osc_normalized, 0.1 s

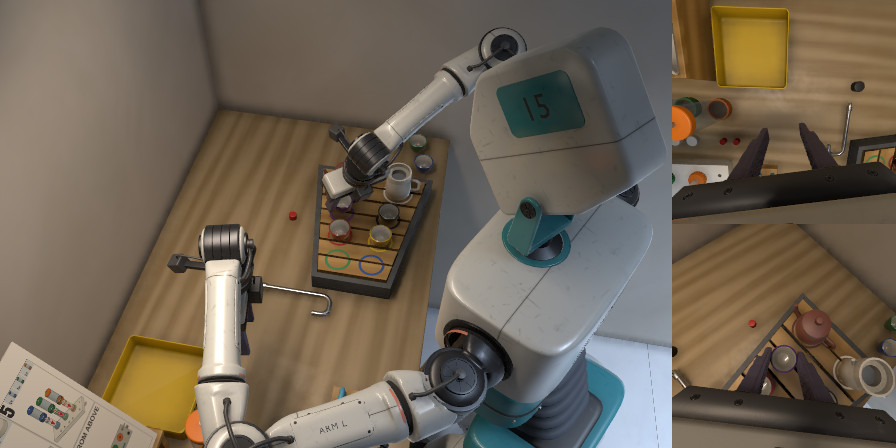R 508 -61 89, 38 -15 -91, -36 -93 0, 46. L 410 320 138, 0 0 -100, 64 -77 0, 56. Base. Camera -95 645 1159, 41 -47 -78, -76 -65 -1

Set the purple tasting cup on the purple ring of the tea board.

[0.002, -0.004, -0.022, 0.000, 0.000, 0.000, 0.37, 0.000, 0.000, 0.000, 0.000, 0.000, 0.000, 0.13, 0.000, 0.000, 0.000]
